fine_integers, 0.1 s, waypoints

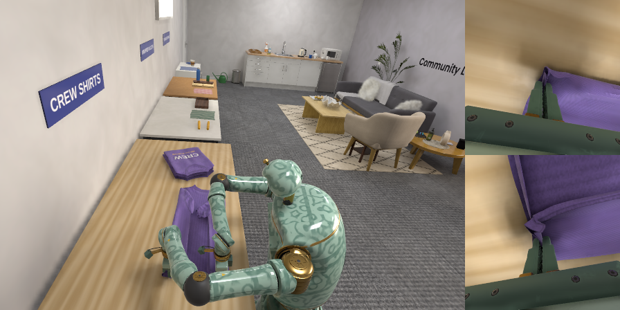R 369 94 796, -1 0 -100, 15 -99 -1, 3. L 576 114 796, 0 0 -100, 16 -99 0, 4. Base. Camera 339 857 1781, 4 -89 -46, -99 -9 9
36913,9413,79633,-31279,-2427,179,348,57618,11382,79649,-31271,-2475,-19,357,0,0,0

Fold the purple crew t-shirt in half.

36985,8453,82103,-31287,-2591,101,46,57814,10675,82157,-31154,-2515,95,0,-11,54,-3
